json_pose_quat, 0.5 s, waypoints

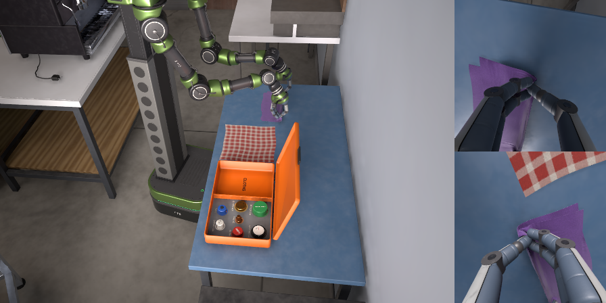R 580 32 26, 0 0 -100, -100 6 0, 0, tips 0 -6 145, 12 4 146, -12 4 147. L 548 239 26, -1 0 -100, 97 25 -1, 0, tips 0 4 145, 12 -5 146, -12 -5 147. Base. Camera 916 -1532 1334, -27 66 -70, 94 34 -5
{"right": {"position": [0.580, 0.032, 0.026], "rotation": [0.000, -0.687, 0.727, 0.003], "gripper": 0.000, "thumb": [0.000, -0.006, 0.145], "index": [0.012, 0.004, 0.146], "middle": [-0.012, 0.004, 0.147]}, "left": {"position": [0.548, 0.239, 0.026], "rotation": [0.002, -0.610, -0.792, 0.003], "gripper": 0.000, "thumb": [0.000, 0.004, 0.145], "index": [0.012, -0.005, 0.146], "middle": [-0.012, -0.005, 0.147]}, "base": [0.000, 0.000, 0.000]}

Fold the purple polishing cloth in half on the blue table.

{"right": {"position": [0.587, 0.031, 0.023], "rotation": [0.001, -0.686, 0.727, 0.001], "thumb": [0.000, 0.014, 0.134], "index": [0.012, -0.012, 0.138], "middle": [-0.012, -0.013, 0.138]}, "left": {"position": [0.554, 0.241, 0.023], "rotation": [0.002, -0.610, -0.792, 0.000], "thumb": [0.000, -0.016, 0.133], "index": [0.012, 0.011, 0.139], "middle": [-0.012, 0.012, 0.138]}}
